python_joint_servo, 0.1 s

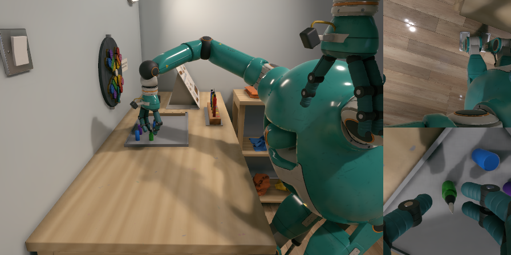R joints -46 127 70 100 -76 77 -87, 485 -369 57, 1 -5 -100, 52 -85 5, 30, tips 0 -24 146, 12 22 147, -12 23 147. L joints 170 105 -82 130 -34 116 -17, 242 285 309, 0 0 -100, 0 -100 0, 126, tips 0 75 145, 12 -74 147, -12 -74 147. Torso joints 359. Base. Camera 580 645 441, -23 -91 -35, -97 25 0
right.servo_j([-0.806, 2.213, 1.229, 1.740, -1.324, 1.345, -1.514])
right.gripper.move(0.030)
right.move_thumb(0.000, -0.024, 0.146)
right.move_index(0.012, 0.022, 0.147)
right.move_middle(-0.012, 0.023, 0.147)
left.servo_j([2.967, 1.837, -1.423, 2.272, -0.598, 2.025, -0.295])
left.gripper.move(0.126)
left.move_thumb(0.000, 0.075, 0.145)
left.move_index(0.012, -0.074, 0.147)
left.move_middle(-0.012, -0.074, 0.147)
torso.move(0.359)
base.move(0.000, 0.000, 0.000)

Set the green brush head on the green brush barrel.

right.servo_j([-0.815, 2.216, 1.222, 1.742, -1.329, 1.329, -1.512])
right.move_index(0.012, 0.023, 0.147)
